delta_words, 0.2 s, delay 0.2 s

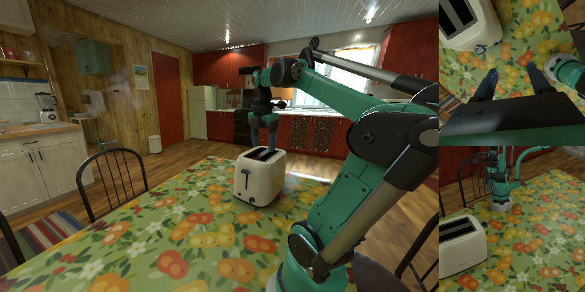R 129 133 447, 13 98 12, 58 2 -81, 49. Camera 432, 0 29 96, 100 0 0

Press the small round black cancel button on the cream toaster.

R left 37 down 77 away 36 tipaway 4 ccw 9 tipright 11 close 49
